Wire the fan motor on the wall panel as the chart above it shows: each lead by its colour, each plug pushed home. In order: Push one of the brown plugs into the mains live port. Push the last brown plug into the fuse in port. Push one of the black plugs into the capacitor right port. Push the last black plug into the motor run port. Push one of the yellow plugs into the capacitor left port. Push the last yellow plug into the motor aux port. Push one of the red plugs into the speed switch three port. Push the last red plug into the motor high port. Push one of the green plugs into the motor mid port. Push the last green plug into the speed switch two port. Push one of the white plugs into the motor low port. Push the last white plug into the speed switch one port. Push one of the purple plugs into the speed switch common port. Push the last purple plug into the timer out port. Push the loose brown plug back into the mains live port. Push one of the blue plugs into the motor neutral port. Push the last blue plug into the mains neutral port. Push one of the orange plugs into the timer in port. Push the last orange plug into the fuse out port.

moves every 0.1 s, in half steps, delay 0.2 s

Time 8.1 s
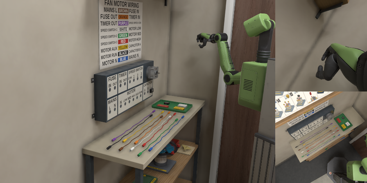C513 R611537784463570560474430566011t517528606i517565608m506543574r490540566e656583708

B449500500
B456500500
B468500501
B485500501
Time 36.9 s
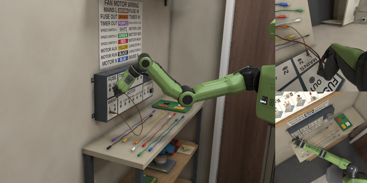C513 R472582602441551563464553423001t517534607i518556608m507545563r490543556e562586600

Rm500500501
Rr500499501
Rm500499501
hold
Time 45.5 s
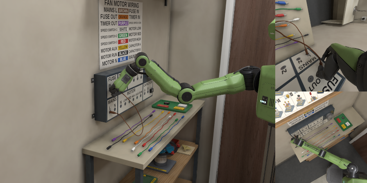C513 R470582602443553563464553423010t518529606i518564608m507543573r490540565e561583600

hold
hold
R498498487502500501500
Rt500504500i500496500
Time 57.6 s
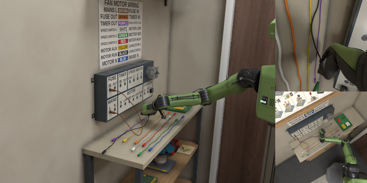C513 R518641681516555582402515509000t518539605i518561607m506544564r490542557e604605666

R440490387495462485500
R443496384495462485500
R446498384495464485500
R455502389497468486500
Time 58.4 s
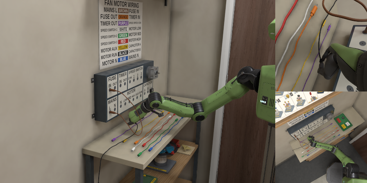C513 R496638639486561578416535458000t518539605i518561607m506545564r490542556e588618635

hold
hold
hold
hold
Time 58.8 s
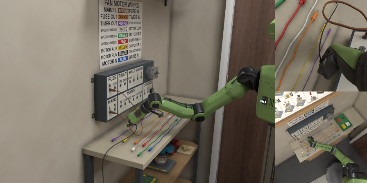C513 R496638636485562577418535456000t518539605i518561607m506545564r490542556e587619632

hold
hold
hold
hold
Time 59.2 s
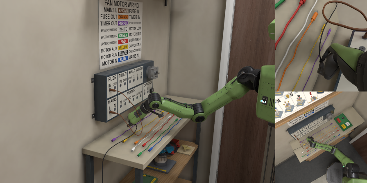C513 R496638636485562577418535456000t518539605i518561607m506545564r490542556e587619632

hold
hold
R515498490509492496500
R536494491520482493500
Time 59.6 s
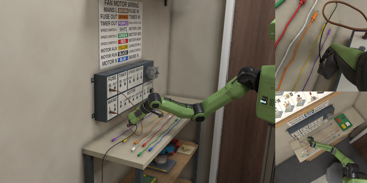C513 R496639636485562577418535456000t518539605i518561607m506545564r490542556e587619632

R556490480526472492500
R569488467530466490500
R563488456527466490500
R548492454520472491500
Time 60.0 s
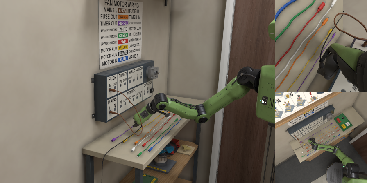C513 R506635634473549583429548448000t518539605i518561607m506545564r490542556e595623638

R525498466511484493500
hold
hold
hold
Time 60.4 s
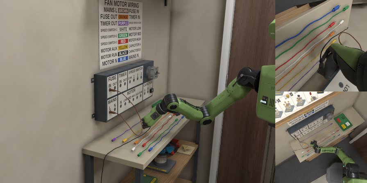C513 R513633630463543582439556444000t518539605i518561607m506545564r490542556e598625638

R501504487
hold
B500500496
B500500486
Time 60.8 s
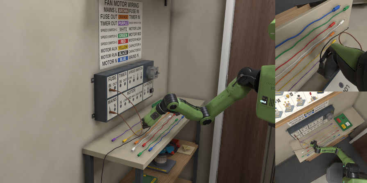C513 R513633630464543582439556444000t518539605i518561607m506545564r490542556e598625638

B500500470
R499504490 B500500455
B500500443
B500500434
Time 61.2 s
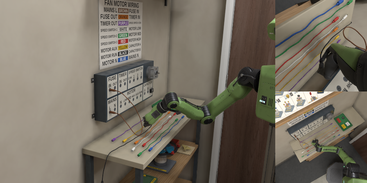C513 R516633639469543585436556448000t518539605i518561607m506545564r490542556e601625642

R498506487 B500500429
B500500428
R498504487 B500500430
Ri501494497m500501499r500501499 B500500436
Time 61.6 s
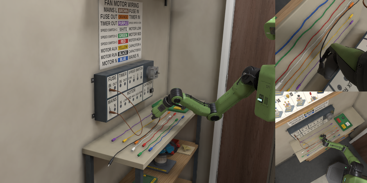C513 R535634674488543589426556463000t518540604i518559607m506545564r490542556e620625658

Rt500503499i500496499 B500500446
Rt499497504i499500503m500499511r500498510 B500500458
Rt499499504i500498503 B500500513
Rt499501503i500497502
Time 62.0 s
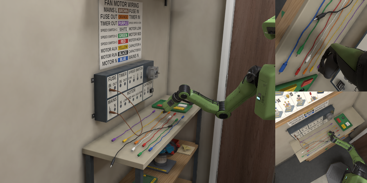C513 R553633695502543590421556475000t518543603i519555606m506545563r490543556e632625665

R489504484i501495500
Rt501503498i501496498m500500499
Rt501507495i501493495m500500497r500500497
Rt502510494i502491494
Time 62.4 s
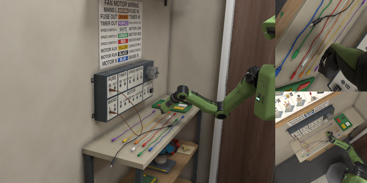C513 R547633689499543590422556472000t517542607i519553609m506544574r490541566e630625664

Rm500500497r500500497
Rm500500497r500500497
Rt501508495i497494496m500500497
Rt501507495m500500497r500500497
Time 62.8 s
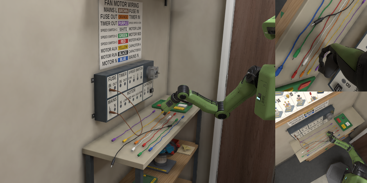C513 R548633690499543590422556472000t518544606i524552608m506544570r490541563e630625664

Rt501507495m500500497r500501497
Rm500500497
Rt501506495m500500497r500501497
Ri501494495
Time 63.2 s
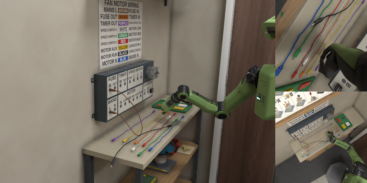C513 R548633690499543590422556472000t517544606i521553608m506544566r490541559e630625664

Ri501495496m500501498r500501498
R499506495502502501500t501505496
R513512513501510505500t500498499i497501499m500500503r500500503
R533518534503520511500t500488501i496510501m500498507r500499505
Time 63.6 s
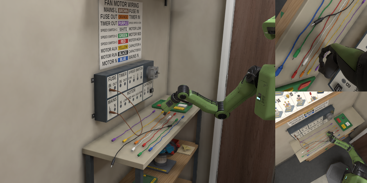C513 R548633690499543590422556472000t517543605i524552607m506544563r490542556e630625664

R555524552507526516500t500483502i496516502m500500508r500497507
R571524561508528519500t500485503m500500506r500498507
R577522558509528520500t500493501m500500505
R579516547508526519500i498501500m500500503
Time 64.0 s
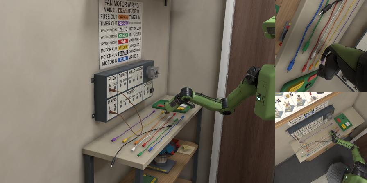C513 R558637700509541591414549486009t517530606i520564608m506544571r490540562e639622673

R578512537509524517500t500501499
R579510529510524515500
R582508523509524512500i500499500
R587508518512528512500
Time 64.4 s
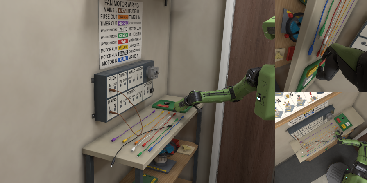C513 R577639711520537591407538505014t517527606i517567608m506544574r490540566e655605688

R598510512513534510500
R605512507514542508500t501501500i500499499
R610514508513550505500
R602520510511554502500
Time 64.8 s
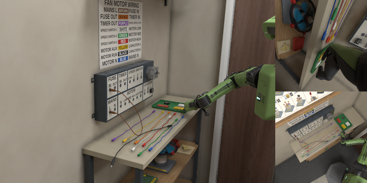C513 R600640715539530587409527532013t517527606i518566608m506544574r490540566e660583697

R582532512505550499500
R557538511502538497500
R527526505499520497500
hold
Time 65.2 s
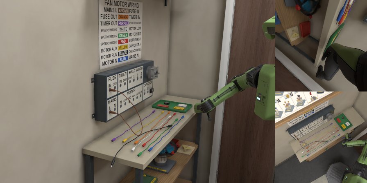C513 R618644718564527572423525559012t518528606i518566607m506544574r490540566e664589695

hold
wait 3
R498496496e501498498
R499484495e501486498
R499470495e501474498
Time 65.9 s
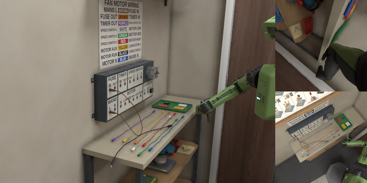C513 R620646718568526568427526563012t518528606i518566607m506544574r490540566e666593694

R499460497e501464498
R499452497e500458500
R499448497e498456499
R499450497e498458499
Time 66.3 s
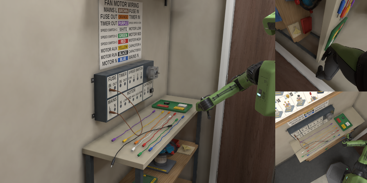C513 R620638718568526568427525563012t518528606i518566607m506544574r490540566e666584694

R499452497e500458500
R500456496e501460498
R500456496e501460498
R499456497e501460498
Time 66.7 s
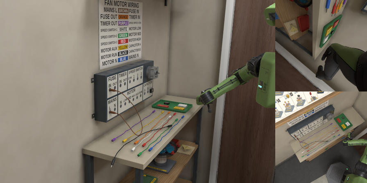C513 R620628718568525568427525564012t518528606i518566607m506544574r490540566e665576694

R499454497e501460498
R499456497e501460498
R498456496497500501500e501460498
R499458497e501462498
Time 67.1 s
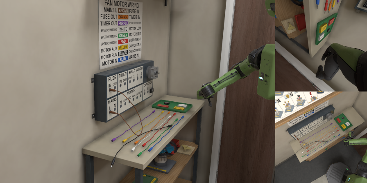C513 R620617718568525568427525564012t518528606i518566607m506544574r490540566e665564694

R500458496e501460498
R500456496e501458498
R498456496e501460498
R498464496e502462497
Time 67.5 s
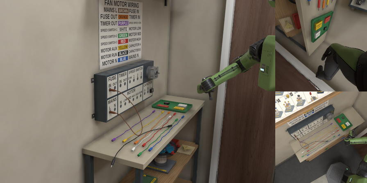C513 R620607718568526568427525564012t518528606i518566607m506544574r490540566e666554694

R498478496e505472496
R500490496
R499500495
hold
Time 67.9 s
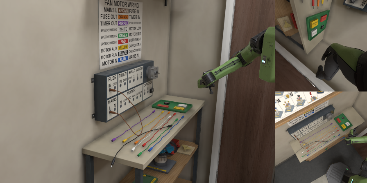C513 R620600718568527568427526563012t518528606i518566607m506544574r490540566e666548694

hold
hold
hold
B500500503
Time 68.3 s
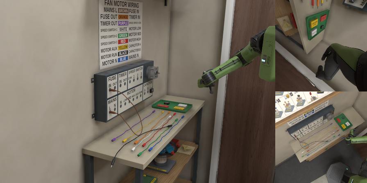C513 R620600718568526568427526563012t518528606i518566607m506544574r490540566e666548694

B500500512
B500500524
B500500537
R494502494 B500500547
B500500557
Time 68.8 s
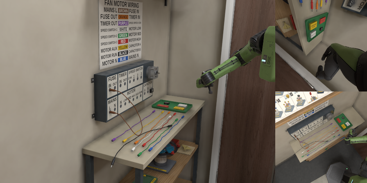C513 R616600716566526570425526561012t518528606i518566607m506544574r490540566e662548693

B500500565
R497502493 B500500571
B500500575
B500500578
